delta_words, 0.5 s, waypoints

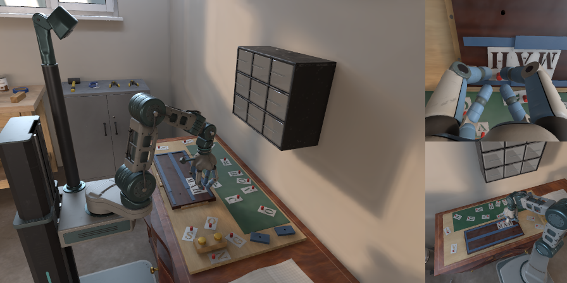R -10 706 1044, 0 100 1, 38 -1 92, 26, tips 0 -22 157, 22 0 157, 0 22 157, -23 0 157. Base. Camera 775, 2 43 90, 100 -4 0

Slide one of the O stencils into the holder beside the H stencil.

R right 15 up 10 near 83 cw 43 close 1t500499500i501500500m500501500r500500500 B500500500
